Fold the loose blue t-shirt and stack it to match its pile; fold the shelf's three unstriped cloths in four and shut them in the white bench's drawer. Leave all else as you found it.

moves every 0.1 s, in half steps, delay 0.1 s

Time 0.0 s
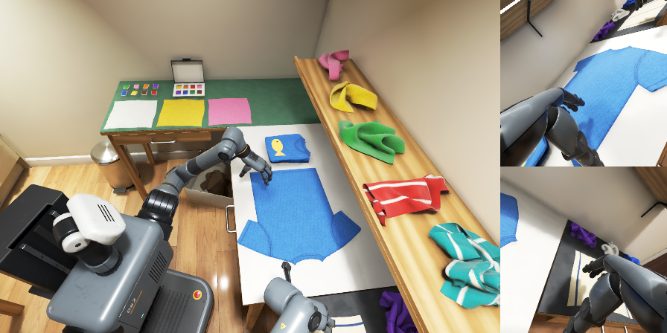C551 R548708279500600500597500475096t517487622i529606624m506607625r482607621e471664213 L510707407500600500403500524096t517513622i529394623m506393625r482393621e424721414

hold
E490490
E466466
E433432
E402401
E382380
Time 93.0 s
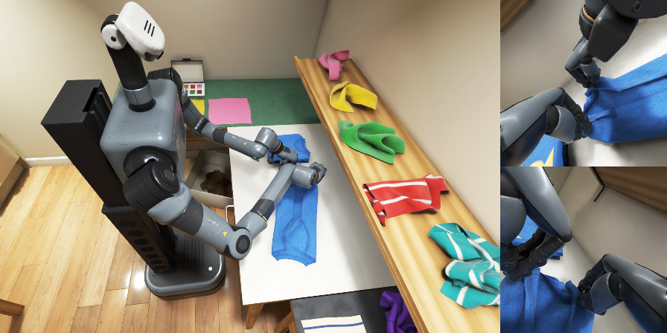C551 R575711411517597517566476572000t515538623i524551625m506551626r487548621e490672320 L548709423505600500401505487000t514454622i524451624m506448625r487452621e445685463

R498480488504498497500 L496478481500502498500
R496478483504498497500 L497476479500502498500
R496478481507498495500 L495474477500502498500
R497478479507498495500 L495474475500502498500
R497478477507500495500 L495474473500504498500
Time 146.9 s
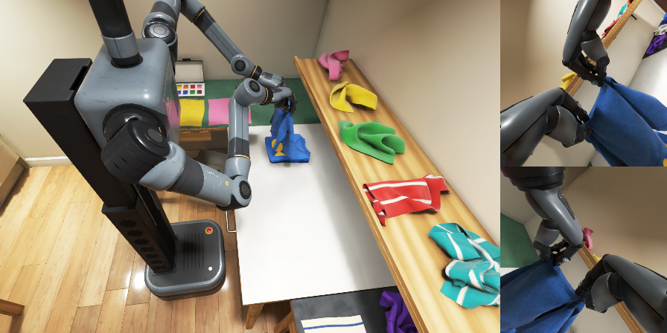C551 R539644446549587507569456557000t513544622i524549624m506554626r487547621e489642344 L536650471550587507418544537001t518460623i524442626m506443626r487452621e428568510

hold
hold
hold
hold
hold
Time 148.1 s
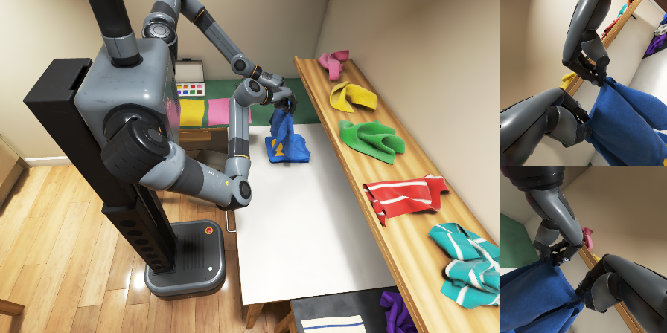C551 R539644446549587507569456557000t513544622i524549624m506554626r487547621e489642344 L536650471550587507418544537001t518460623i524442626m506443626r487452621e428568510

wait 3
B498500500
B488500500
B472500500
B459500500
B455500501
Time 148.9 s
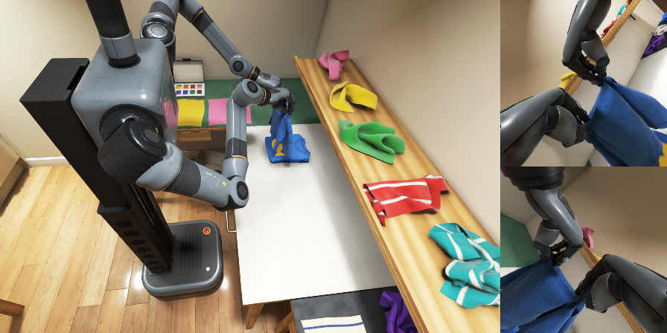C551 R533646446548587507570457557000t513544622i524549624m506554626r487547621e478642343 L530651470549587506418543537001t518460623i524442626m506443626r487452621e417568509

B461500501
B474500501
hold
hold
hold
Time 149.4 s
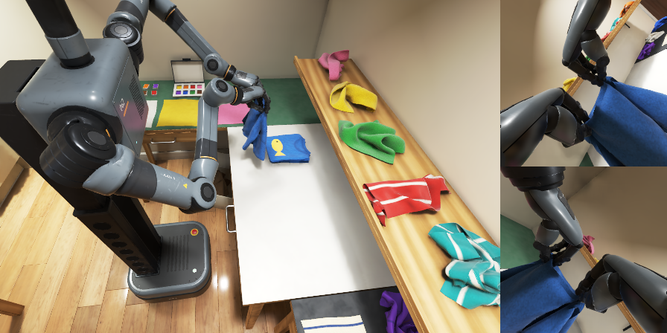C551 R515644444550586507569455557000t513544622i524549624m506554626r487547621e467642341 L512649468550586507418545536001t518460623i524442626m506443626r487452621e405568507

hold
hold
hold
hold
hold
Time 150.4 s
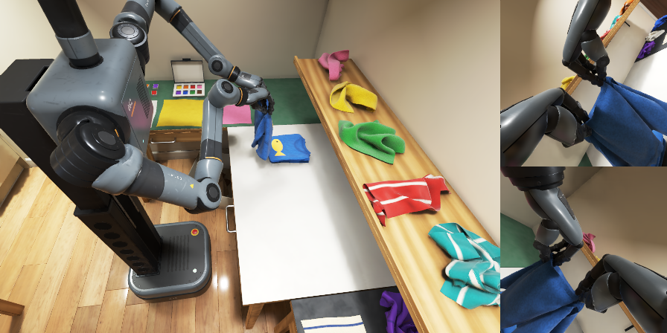C551 R517644444549587507569456557000t513544622i524549624m506554626r487547621e467642341 L513650468550587507418544536001t518460623i524442626m506443626r487452621e406568507

Le494510503
hold
Le492510503
hold
Le496510501
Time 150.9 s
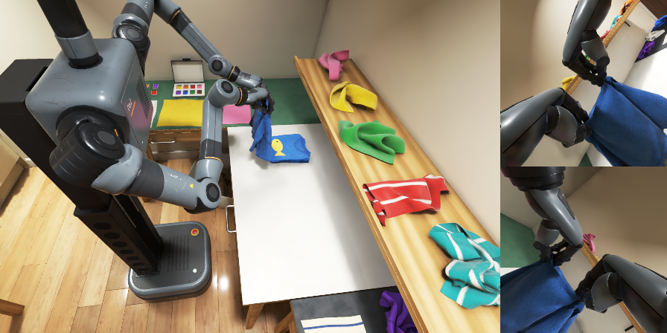C551 R517645444549587507569456557000t513544622i524549624m506554626r487547621e467642341 L513650468549587507418544536001t518460623i524442626m506443626r487452621e404570508

hold
Le496510501
hold
Le490512503
hold
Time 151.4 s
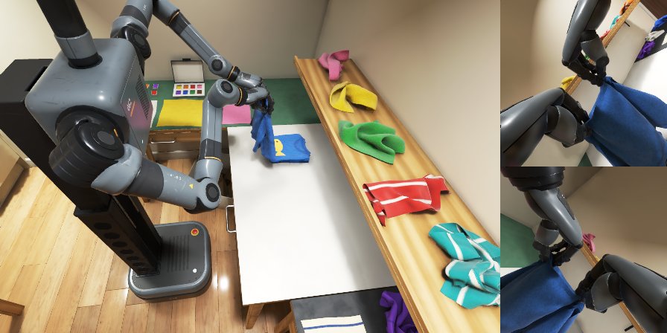C551 R517644444549587507569456557000t513544622i524549624m506554626r487547621e467642341 L513650468550587506418544536001t518460623i524442626m506443626r487452621e403573508

L498502498e492516503
Le492518503
Le490518503
Le488522502
Le486528502
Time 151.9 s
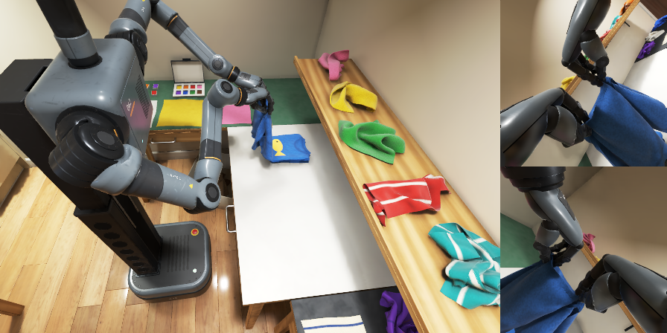C551 R517644444549587507569456557000t513544622i524549624m506554626r487547621e467642341 L513650468550587507418544536001t518460623i524442626m506443626r487452621e400577509

Le484532502
L500498498e484532502
Le484530502
L500500498e484530502
Le484532502
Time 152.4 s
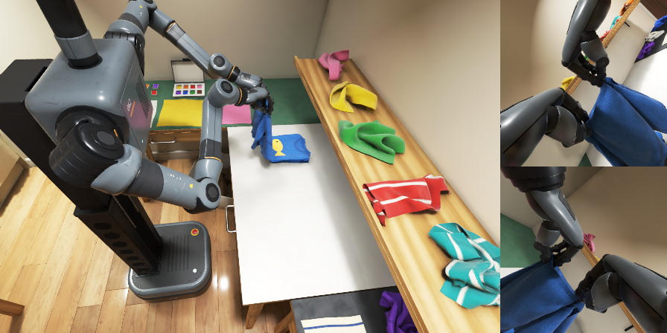C551 R517644444549587507569456557000t513544622i524549624m506554626r487547621e467642341 L513650468549587507418544536001t518460623i524442626m506443626r487452621e396586509

Le486534500
L498500498500502500500e484532498
Le490526497
hold
hold
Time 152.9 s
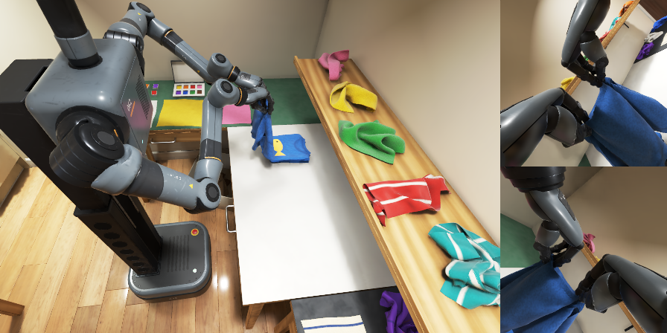C551 R517644444549587507569456557000t513544622i524549624m506554626r487547621e467642341 L513650468549587506418544536001t518460623i524442626m506443626r487452621e392593509

hold
hold
hold
hold
hold
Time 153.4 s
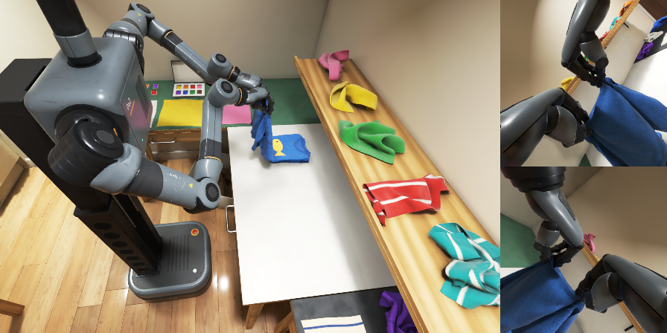C551 R517644444549587507569456557000t513544622i524549624m506554626r487547621e467642341 L513650468549587506418544536001t518460623i524442626m506443626r487452621e392593509

hold
hold
hold
hold
hold
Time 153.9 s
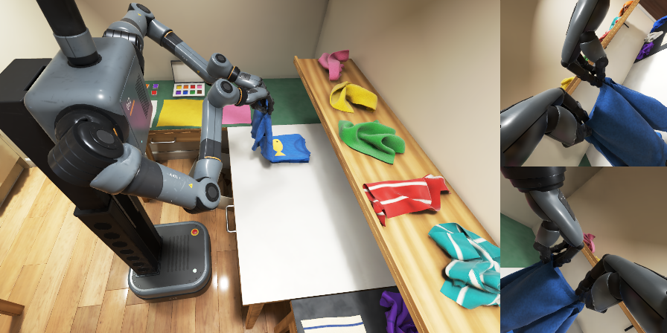C551 R517644444549587507569456557000t513544622i524549624m506554626r487547621e467642341 L513650468549587506418544536001t518460623i524442626m506443626r487452621e392593509

hold
hold
hold
hold
hold
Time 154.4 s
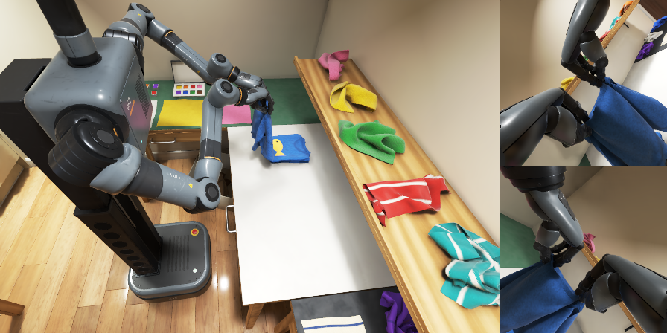C551 R517644444549587507569456557000t513544622i524549624m506554626r487547621e467642341 L513650468549587506418544536001t518460623i524442626m506443626r487452621e392593509

R495500489e505504491 L497500490
R493502479500500502500e511502477 L493502479502500502500
R491504473e516494470 L491502473
R492504471500500502500e510496469 L492502471500500502500
R490504468499500504500 L488506470499500504500
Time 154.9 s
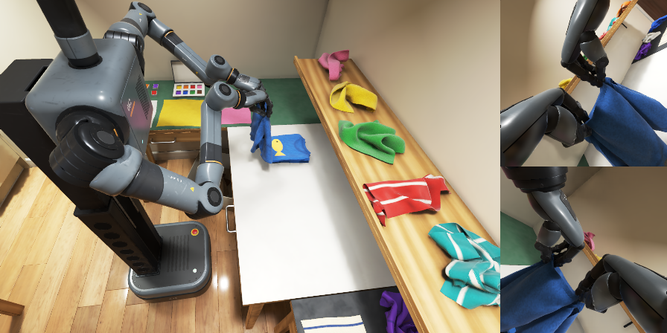C551 R515645438548587507570457557000t513544622i524549624m506554626r487547621e470642335 L512650463548587507417543537001t518460623i524442626m506443626r487452621e394592509

R488504468 L488504468499502504500
R488506466499498504500 L488504466
R488506464e479516471 L488506464499500504500
R487506460498500504500e477518473 L487506460499500504500
R487508458498500504500 L487506458501502504500
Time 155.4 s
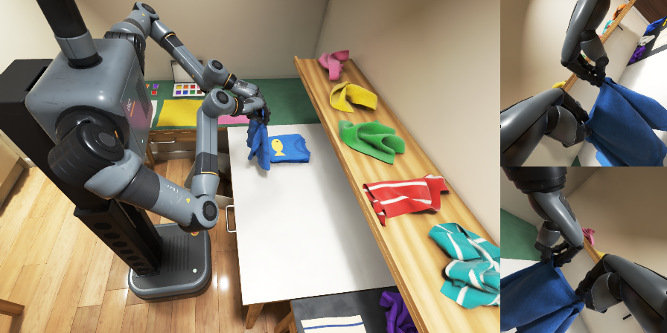C551 R512647428545589507571460558000t513544622i524549624m506554626r487547621e465645327 L508652453545589506416540537001t518460623i524442626m506443626r487452621e397593510

R487508458499500504500 L485506458
R487508458499500504500 L485506458499502504500
R485508456498500504500 L485508456499502504500
R485508456498500504500 L486508454499500504500
R486510454499500506500 L486510454501500506500
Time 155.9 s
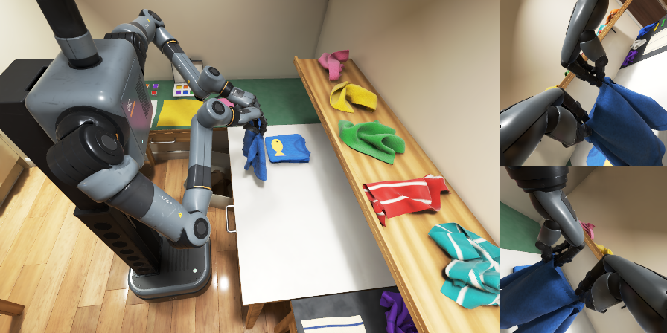C551 R508649416542591506572463559000t513544622i524549624m506554626r487547621e461648316 L505655441542591506415537538001t518460623i524442626m506443626r487452621e401600509

R486510452499500506500t509532482 L486510452501502506500
R486510450499500504500e482496449 L486510452499502504500
R486512452498500504500 L484510452499502504500
R484512450497498506500 L484510450499502506500
R484512450499498506500 L485510448499502506500
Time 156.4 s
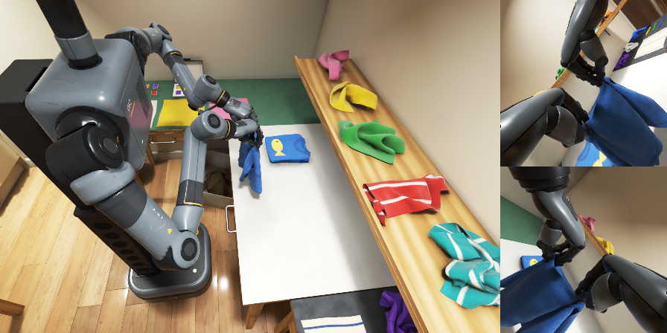C551 R504653403538593505573467560000t513544622i524549624m506554626r487547621e455647302 L500658427537593505414533539001t518460623i524442626m506443626r487452621e407612506

R485512448499498504500 L485510446501502504500e531544480
R485512444497498506500 L483510443501502506500e533546476
R483512441497498506500 L483512441499502506500e534548472
R483510441499498506500 L483510441499502506500
R486508454 L486506454
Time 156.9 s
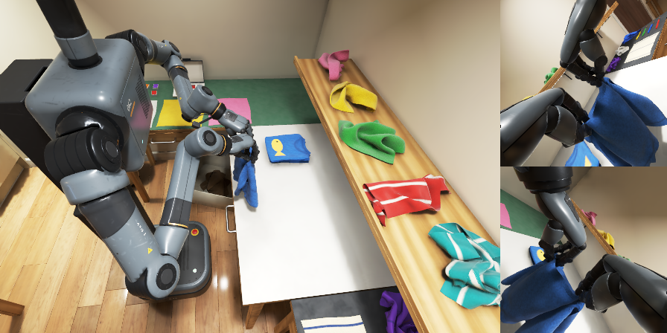C551 R499656387533594505573472562000t513544622i524549624m506554626r487547621e445642285 L496661411533594505413528541000t518460623i524442626m506443626r487452621e416625499

R490506468500500502500 L488506468499502504500
R491504477498500502500e459508491 L491506477
R490502483500498502500e393564547 L493506477
R491504479499498504500e331598611 L493504475500502502500
R494506469e317582654 L491504475501502504500
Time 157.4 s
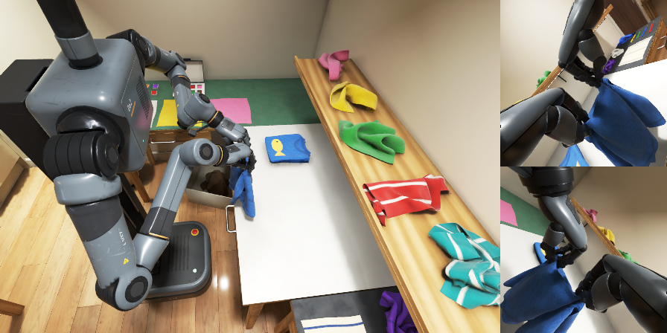C551 R497657380530595506572473564000t513544622i524548624m506554626r487547621e421653292 L494663403531595504413526542000t518460623i524442626m506443626r487452621e420631494

R497506475498502500500e382538616 L489504472
Re460510547 L491506473500500502500
R502502498498502500500 L497506473500500502500
R502502498 L500504484
L499500496
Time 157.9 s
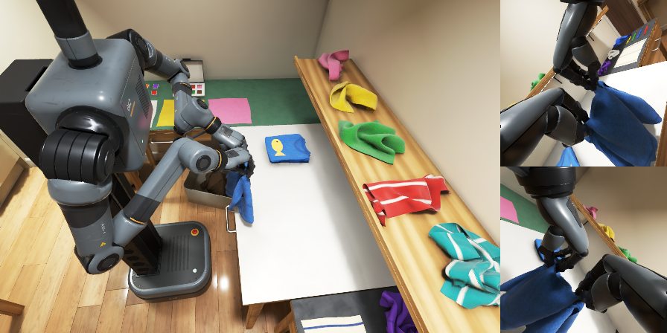C551 R497658377530595504573474563000t513544622i524548624m506554626r487547621e405658307 L492664397529596504413524542000t518460623i524442626m506443626r487452621e424636489

R498498502
hold
hold
hold
R503508492500500502500 L503508494500500502500
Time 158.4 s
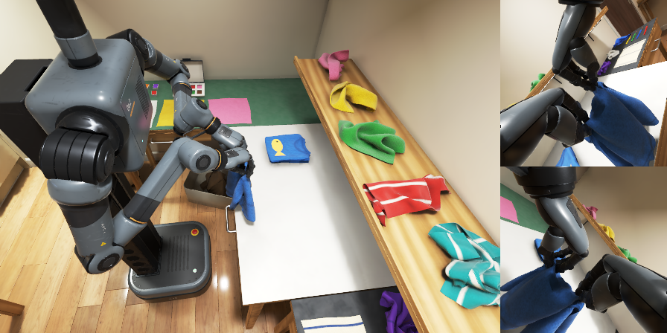C551 R496658377530595504573474563000t513544622i524548624m506554626r487547621e405658307 L492664397529596504413524542000t518460623i524442626m506443626r487452621e424636489

R502516486 L501516490
R500520484500500502500 L502520486500500502500
R500522484499500504500 L502522486499500504500
R502524482 L502522486
R504524482500500502500 L502524484499500504500
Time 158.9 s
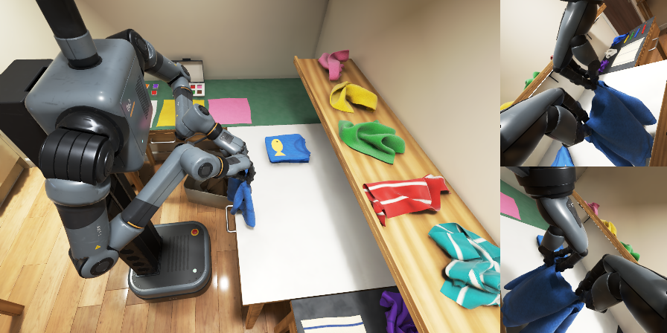C551 R497663373527596504574476563000t513544622i524548624m506554626r487547621e403656304 L492669394526596504412522542000t518460623i524442626m506443626r487452621e425639486

R505526480499500504500 L502526484
R503526480 L502526484499500504500e507506489
R503526480499500504500 L502526484
R503528478499500504500 L502526482498502504500
R503530478499500504500 L502528484
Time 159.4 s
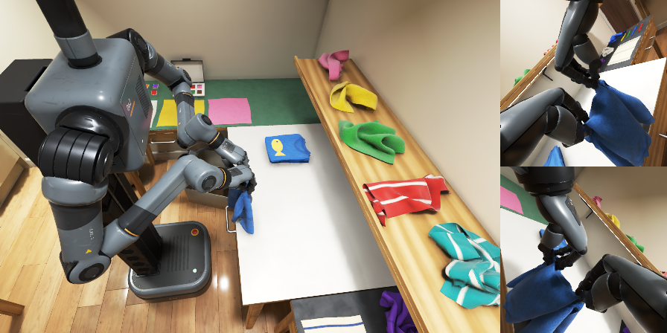C551 R498671367524597503574479563000t513544622i524548624m506554626r487547621e400654300 L493677389523597503411519542000t518460623i524442626m506443626r487452621e426641482

R505528480499500504500 L502528484499500504500
R503530480499500504500 L502528482499500506500
R503530478499500504500 L504528484
R505528480499500506500 L504528484499500504500
R504530482499500506500 L502528484499500504500
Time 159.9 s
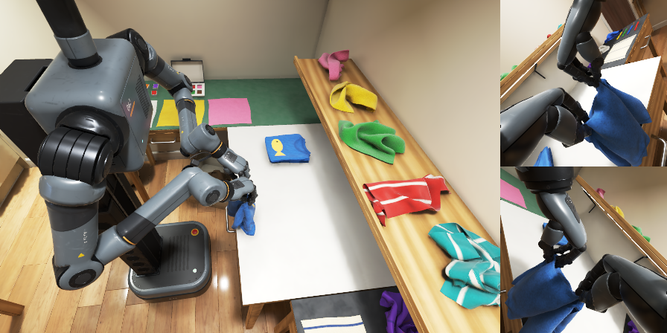C551 R499679362519598503575483564000t513544622i524548624m506554626r487547621e399652296 L494685384519598503411516542000t518460623i524442626m506443626r487452621e427645477

R504530482499500504500 L504528486499500504500
R504528482499500504500 L504528488499500506500e510504487
R504528484499500506500 L504528488499500506500e509504489
R504528486499500506500 L505526491499500504500e505506489
R504528488499500504500 L505526491499500504500e504506488
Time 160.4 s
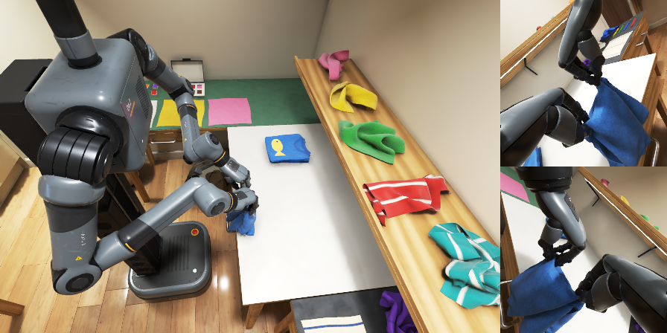C551 R500688357515599502576487564000t513544622i524548624m506554626r487547621e400651294 L495693381514599502410512542000t518460623i524442626m506443626r487452621e429647473

R503526492499500504500 L503524492499500506500e503504490
R505526495499500506500 L502522496497500506500e503502492
R505526495499500506500 L504522499498500504500e503502494
R504526497499502504500 L506522499499498504500e503502494
R508524501499502504500 L508522501499498504500
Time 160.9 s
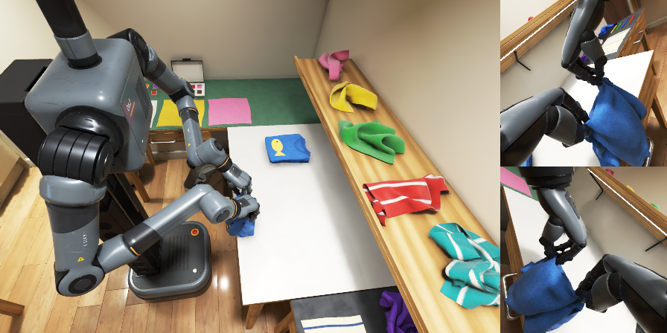C551 R501695355510599501577491564000t513544622i524548624m506554626r487547621e402651294 L496699380510600501409509541000t518460623i524442626m506443626r487452621e430647471

R514522504 L514520502
R520520503500502502500 L520518503500500502500
R514512502 L514510502
L504504501
hold
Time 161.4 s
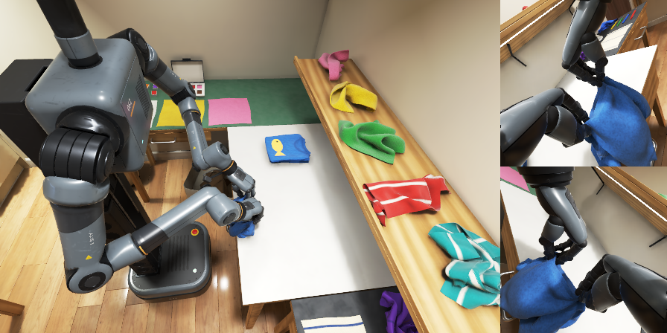C551 R504699356508600501577493563000t513544622i524548624m506554626r487547621e405653295 L499703380508600501409507541000t518460623i524442626m506443626r487452621e431648470

hold
hold
hold
R516510502500500502500 L516508502500498502500
R532518504499500504500 L532516504499498504500
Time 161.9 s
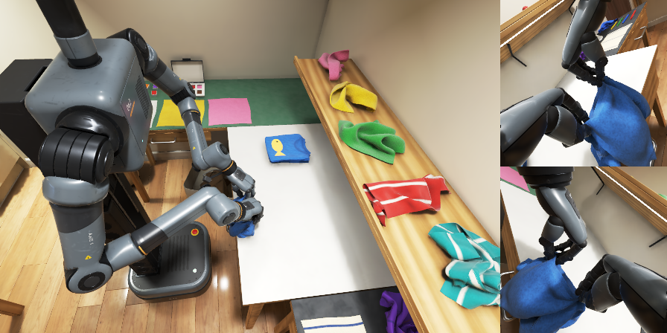C551 R505700356508600501577493563000t513544622i524548624m506554626r487547621e407653296 L500704380508600501409507540000t518460623i524442626m506443626r487452621e432648470

R542520505 L540516505
R544520504502502502500 L544516506500498502500
R544518506502502502500 L542516505499498504500
R544516506500502502500 L542514505
R544514506500502502500 L542512505500498502500
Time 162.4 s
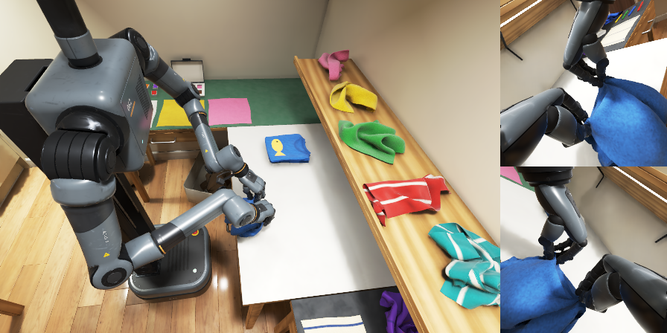C551 R517705358505600501578495562000t513544622i524548624m506554626r487547621e418656299 L512708382505600501408504539000t518460623i524443626m506443626r487452621e437647466

R544514506499502504500 L540512505e526492487
R542514505 L540510505500498502500
R540514505500502502500 L538510505
R536512505 L534510504500500502500
R534512504 L532508504
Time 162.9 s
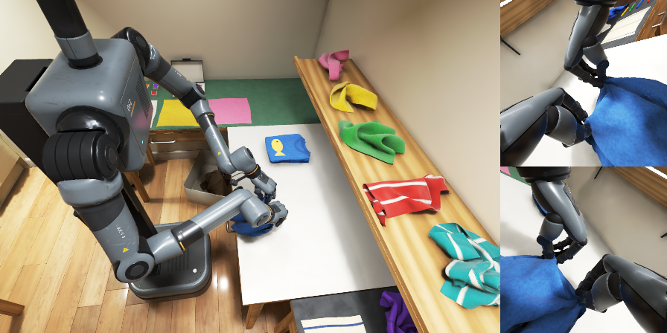C551 R528709359502600500579498561000t513544622i524548624m506554626r487547621e430656303 L522712383502600500408502538000t518460623i524443626m506443626r487452621e444645462

R534512504500500500500 L531508506
R534510504 L530508504
R532510504500500502500 L530508504
R532510504 L530508504500500502500
R530510504 L530506504
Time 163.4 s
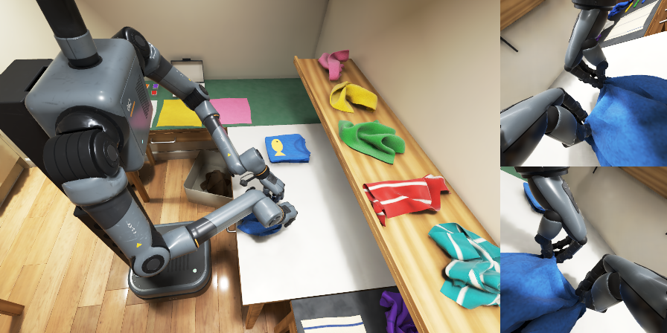C551 R537713360501600500579499561000t513544622i524548624m506554626r487547621e439655306 L530714384501600500408501538000t518460623i524443626m506443626r487452621e448643458

R530508504 L530504504
R530506504500500500500 L528506504
R528506504 L526504503
R526508503 L526504503500500502500
R526506503500500502500 L526504503
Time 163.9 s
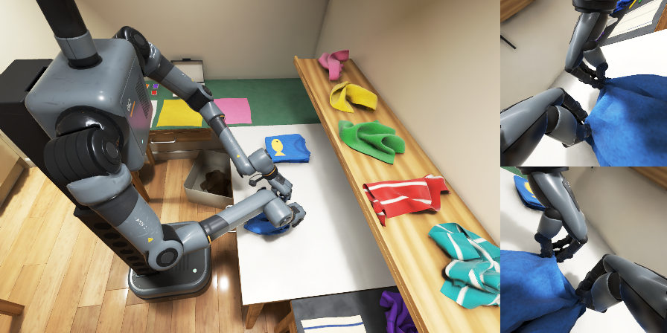C551 R545715361501600500579499561000t513544622i524548624m506554626r487547621e447654310 L538716385500600500408500538000t518460623i524443626m506443626r487452621e452641454

R526504503 L524504503
R524504503 L522504505e515488490
R522504503 L522502503
R520504505 L520502503
R518504502 L518500502
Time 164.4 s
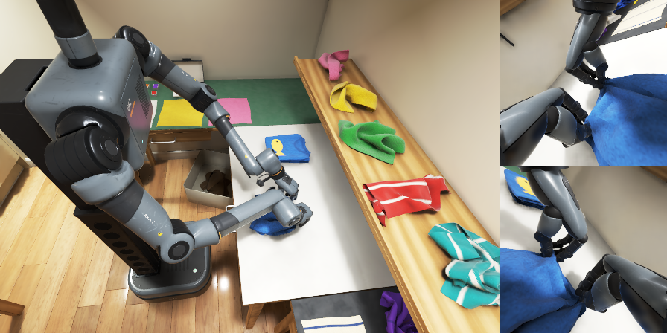C551 R552716362500600500579500561000t513544622i524548624m506554626r487547621e453651313 L544717386500600500408500539000t518460623i524443626m506443626r487452621e456638450

R518502502 L516502502500498502500
R510502501
L502500500500500500500
hold
R500498500
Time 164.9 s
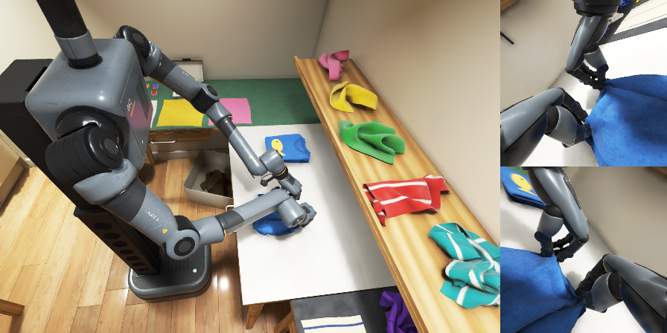C551 R554717363500600500579500561000t513544622i524548624m506554626r487547621e455650314 L546717386499600500408500538000t518460623i524443626m506443626r487452621e458638449

hold
hold
hold
R494492499 L494490499
R486482498 L488480498
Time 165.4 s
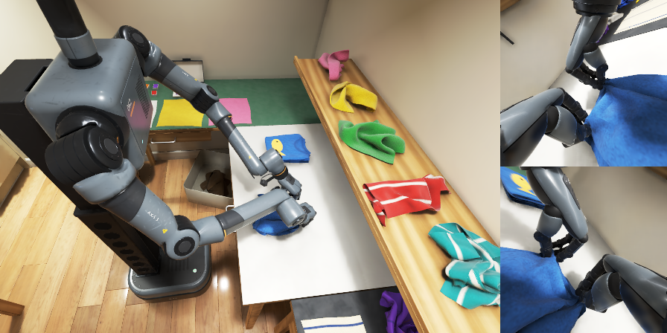C551 R554716363500600500579500561000t513544622i524548624m506554626r487547621e455651314 L546716386500600500408500538000t518460623i524443626m506443626r487452621e457638449

R482476498 L486478498
R482474498 L484476500
R482474498 L482474498
R482470498 L482474500
R480470497 L482472500
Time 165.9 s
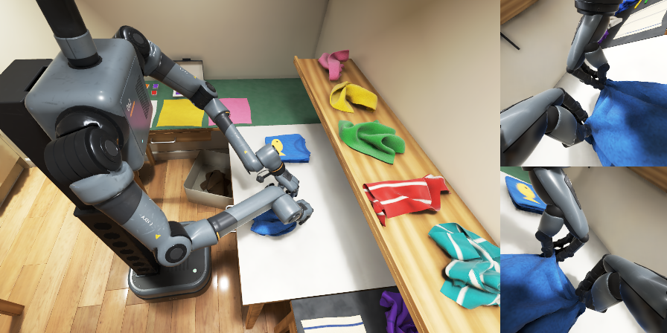C551 R549709362500600500579500561000t513544622i524548624m506554626r487547621e450652310 L541709386500600500407500538000t518460623i524443626m506443626r487452621e455638456

R478468499 L480470499
R476466499502500502500 L478468497
R476466499 L478468499
R474466499 L478466501
R476464501 L476466501e497490526
